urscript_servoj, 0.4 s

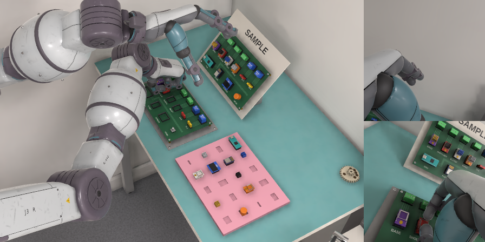R joints 50 4 -35 60 -4 -74 63, 866 -62 847, 4 6 -100, 86 -51 0, 2, tips 24 42 132, 27 73 134, 9 56 79. L joints 61 -1 -50 97 15 -70 83, 706 -326 1266, 21 -72 -66, -97 -10 -21, 119, tips 21 14 152, 30 -130 154, 6 -130 154. Torso joints 569. Base. Camera 35 -747 1988, 51 38 -77, 60 -80 0
servoj([0.8681, 0.0724, -0.6084, 1.0539, -0.0727, -1.2886, 1.0921]) # right
rq_move(252) # right
set_thumb([0.024, 0.042, 0.132]) # right
set_index([0.027, 0.073, 0.134]) # right
set_middle([0.009, 0.056, 0.079]) # right
servoj([1.0702, -0.0210, -0.8676, 1.6892, 0.2598, -1.2196, 1.4421]) # left
rq_move(0) # left
set_thumb([0.021, 0.014, 0.152]) # left
set_index([0.030, -0.130, 0.154]) # left
set_middle([0.006, -0.130, 0.154]) # left
set_torso([0.569])
set_base([0.000, 0.000, 0.0000])

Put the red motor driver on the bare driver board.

servoj([0.8759, 0.0715, -0.6039, 1.0589, -0.0657, -1.3043, 1.0826]) # right
rq_move(255) # right
set_thumb([0.025, 0.049, 0.130]) # right
set_index([0.028, 0.066, 0.132]) # right
servoj([1.0820, -0.0233, -0.8641, 1.6914, 0.2597, -1.2248, 1.4397]) # left
set_thumb([0.021, 0.013, 0.152]) # left
set_torso([0.567])
